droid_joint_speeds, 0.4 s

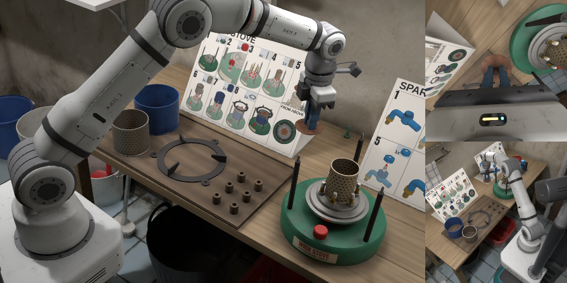R joints 23 41 72 1 66 12, 657 -255 196, 1 1 -100, -58 -81 -1, 13. Torso joints 487. Base. Camera -295 -703 884, 63 50 -60, 64 -76 4

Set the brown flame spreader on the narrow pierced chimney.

[0.34, -0.05, -0.13, 0.00, 0.19, -0.34, 1.00, 0.000, 0.000, 0.000, 0.000]
